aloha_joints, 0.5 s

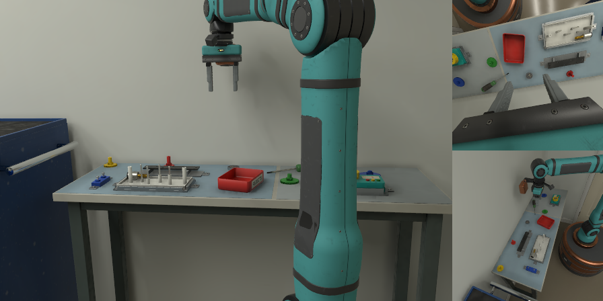R joints -26 -5 92 0 93 27, 546 238 286, 0 0 -100, 2 100 0, 62. Camera -713 104 379, 97 10 -22, 10 -99 -2
[-0.457, -0.087, 1.602, -0.001, 1.626, 0.474, 0.56]

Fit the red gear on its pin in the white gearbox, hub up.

[-0.496, -0.023, 1.595, -0.001, 1.572, 0.847, 0.29]
